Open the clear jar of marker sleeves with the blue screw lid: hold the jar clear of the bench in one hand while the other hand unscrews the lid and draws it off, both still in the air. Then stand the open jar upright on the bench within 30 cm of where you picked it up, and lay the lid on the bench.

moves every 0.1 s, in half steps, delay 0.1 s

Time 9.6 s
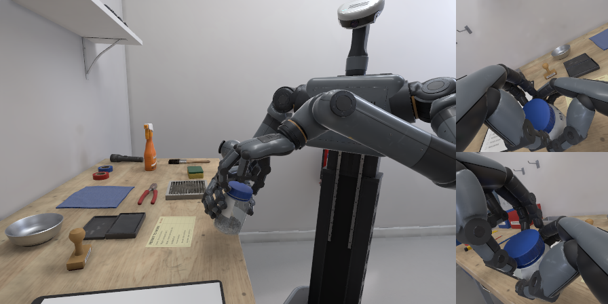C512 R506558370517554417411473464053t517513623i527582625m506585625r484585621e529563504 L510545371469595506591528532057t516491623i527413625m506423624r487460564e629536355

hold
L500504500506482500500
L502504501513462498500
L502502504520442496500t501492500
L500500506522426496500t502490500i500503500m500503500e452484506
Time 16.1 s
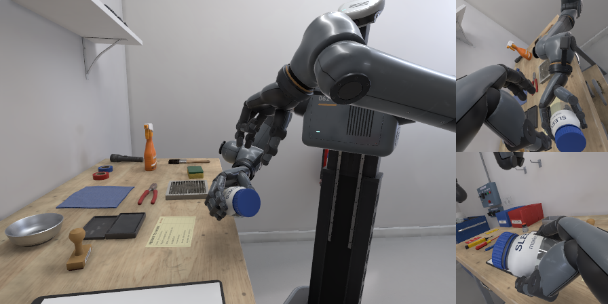C512 R507558369519554418412472462047t520517623i527584625m506577624r485574620e528562505 L518524367469595505539518410076t517499624i528407624m506407624r487460566e621507347

R499496502487494491500e503500508 L500496500475576502500
R497496500485492490500e508502507 L497500503468598504500
R497494500485492490500r500499500 L497500503466604502500
R499494502485494490500 L500498503463604502500
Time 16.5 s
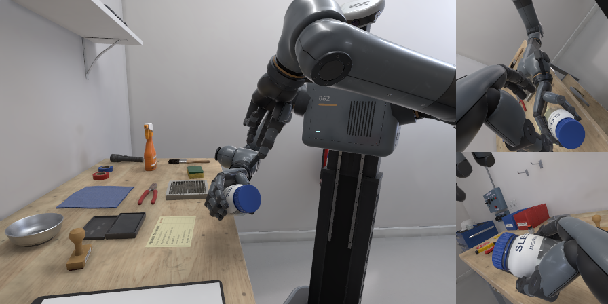C512 R507557369526544414412474460047t518517623i527584625m506578624r485575620e528562506 L519523367468595505484500401078t517501624i528406624m506406624r487460566e604498354

R502492501485494490500 L503496503465604504500
R503494500485492490500 L502496501465604504500e456424544
R501494498484492491500t505535490m500495499r500501500 L500498500463602502500e471410539
R500494500485492490500 L498496499462602504500e488414532
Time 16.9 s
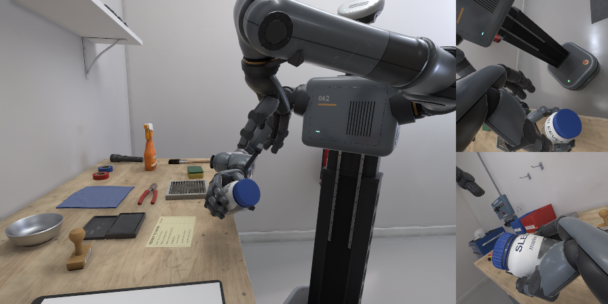C512 R507555369534531411412476458047t518517623i527584625m506577624r485574620e523558508 L519523367468595505420476445078t517501624i528406624m506406624r487460566e594482363

R500494500485492490500 L500496500465602504500e501426523
R500494500485492490500r500498500 L501498498465602504500e515432513
R503494500485492490500 L501498498465602504500
R501496498485492490500 L501498498466602502500
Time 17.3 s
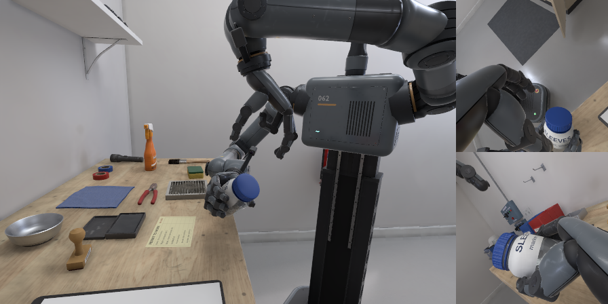C512 R507553368542516411413478456047t518517623i527584625m506578625r485574620e515552509 L519523367468595504411469534078t517501624i528406624m506406624r487460566e597467366

R500496500485492490500t505535490r500502500 L500498500466602502500
R500494500485492490500 L500498500465600504500
R501494498485492490500 L500498500465600504500
R501494498487494491500r500497500 L502498501465602504500
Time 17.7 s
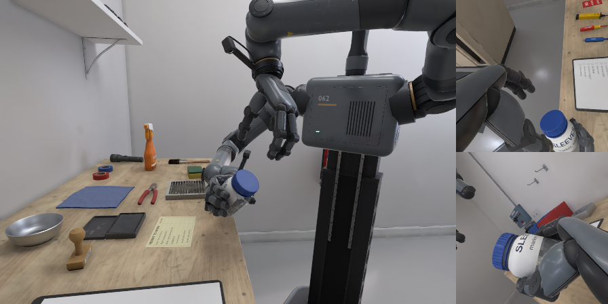C512 R507551368547503412414479453047t517517623i527584625m506578625r485576620e509547507 L518523367468595504455481587078t517501624i528406624m506406624r487460566e608459362

R501494498488494492500r500495500 L502500501466602502500
R503496497491494495500r500498500 L502500501468600504500
R501498498495498496500m500494498r500504501 L501500498468600504500
L501500498466600502500
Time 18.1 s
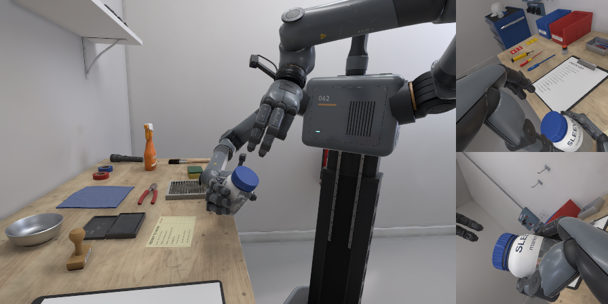C512 R508550368550493414415479452047t517517623i527584625m506578624r485575621e507546505 L518523367468595505540509591078t517501624i528406624m506406624r487460566e624458355

L503500500468598504500
Rt505535490m500495499r500495499 L504502495483568507500
L503504487504530511500
Rr500498499 L502506483521512513500
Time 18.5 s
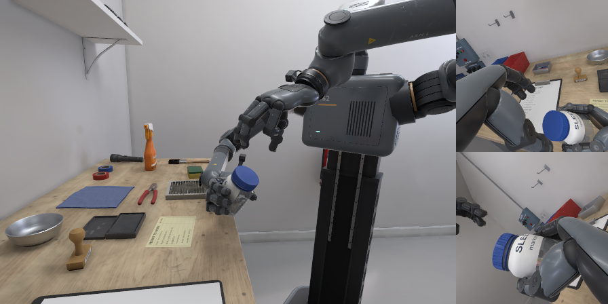C512 R508550368550493414415480452047t517517623i527584625m506578624r485575621e508546505 L519522366467594507578523559078t517501624i528406624m506406624r487460566e638463350

Rm500494498r500505501 L503508479529508515500
L505506476531508516500
Rr500499500 L506504478528508514500
Rm500495499r500494499 L503502487516504509500
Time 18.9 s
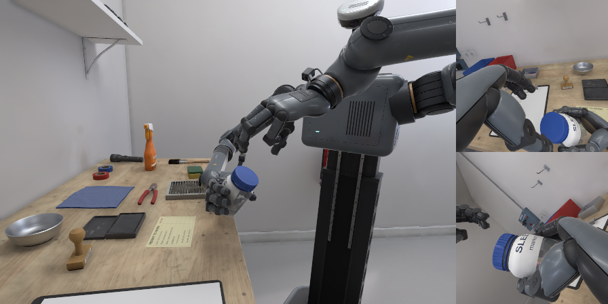C512 R508550368550493414415480452047t516517623i527584625m506578624r485578621e508546505 L519523363458586528579519558078t517501624i528406624m506406624r487460566e645472346

hold
Rm500494499r500501500 L500500503502500501500
Rt506535490r500505501
hold
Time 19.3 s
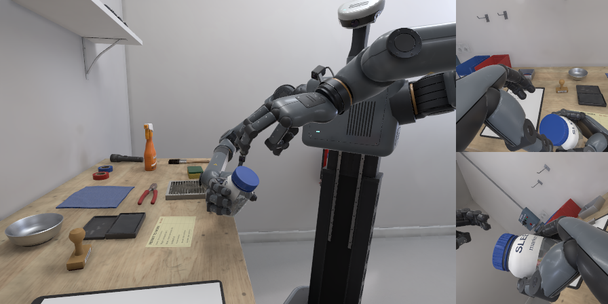C512 R507550368550493414415480452047t517517623i527584625m506578624r485576621e508546505 L519523362456584533579519558078t517501624i528406624m506406624r487460566e646473346

Rr500497500
Rm500495498r500494499
hold
Rm500494498r500504500 L497502503
